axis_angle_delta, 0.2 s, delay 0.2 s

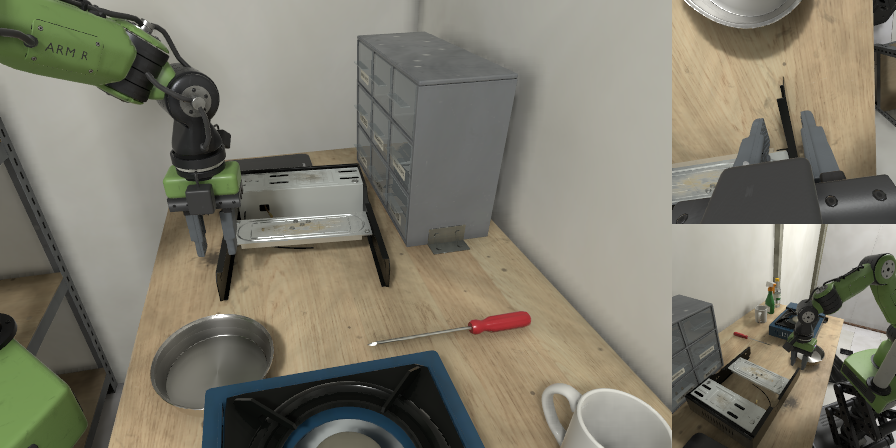R 105 429 960, 0 0 -100, -77 -64 0, 34. Camera 563 84 1335, -48 69 -54, 83 56 -2

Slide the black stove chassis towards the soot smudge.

position: 0.0 -0.1 -1.5
